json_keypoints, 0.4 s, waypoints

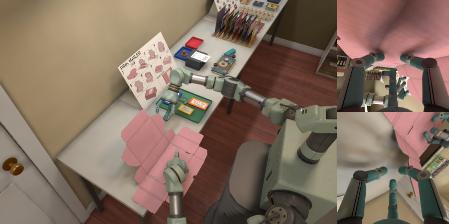R 629 -215 84, 6 73 -68, 5 68 73, 30, tips 0 -23 147, 20 12 146, -19 12 146. L 472 -21 26, 18 -66 -73, 67 63 -40, 42, tips 0 27 145, 26 -15 147, -26 -15 147. Base. Camera 270 568 1105, 26 -61 -75, -92 -39 0
{"right": {"points": [622.0, -302.4, 165.8, 627.9, -231.6, 66.0, 630.4, -197.8, 102.6], "thumb": [0.0, -22.8, 146.5], "index": [20.3, 11.8, 146.3], "middle": [-19.4, 11.6, 146.4]}, "left": {"points": [450.5, 57.8, 113.8, 493.4, -1.7, 13.9, 451.5, -40.8, 38.7], "thumb": [0.0, 27.3, 145.1], "index": [26.3, -15.0, 146.6], "middle": [-26.1, -15.3, 146.9]}, "base": [0.0, 0.0, 0.000]}

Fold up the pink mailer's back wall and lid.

{"right": {"points": [557.3, -297.1, 188.2, 553.7, -249.8, 75.1, 549.7, -208.6, 103.7], "thumb": [0.0, -22.9, 146.5], "index": [20.6, 12.1, 146.2], "middle": [-19.0, 11.3, 146.3]}, "left": {"points": [449.0, 59.9, 128.1, 495.0, 6.3, 23.3, 445.1, -45.3, 58.1], "thumb": [0.0, 53.2, 150.0], "index": [26.8, -14.6, 146.4], "middle": [-26.6, -15.5, 147.0]}}
